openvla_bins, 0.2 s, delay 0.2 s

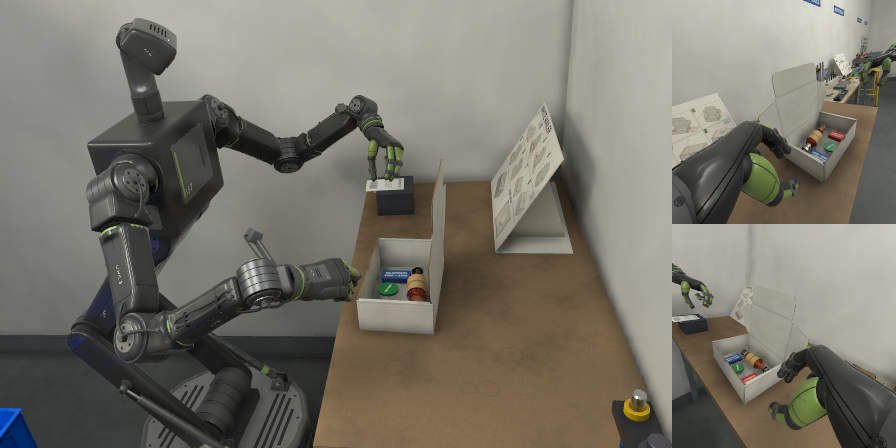R -4 126 1191, 18 46 87, 89 -44 5, 36, tips 15 21 125, 23 72 125, 7 72 126, -10 40 66, -21 39 60. L 120 -127 1619, -8 100 -5, -68 -1 73, 35, tips 15 -22 124, 24 -71 125, 6 -73 125, -10 -40 66, -21 -39 59. Base. Camera 884, -11 -87 -48

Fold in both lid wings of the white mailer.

145 127 123 150 141 139 94 128 128 128 128 128 128 128 128 128 128 128 128 128 128 128 144 127 125 110 108 128 93 128 128 128 128 128 128 128 128 128 128 128 128 128 128 128 128 128 128
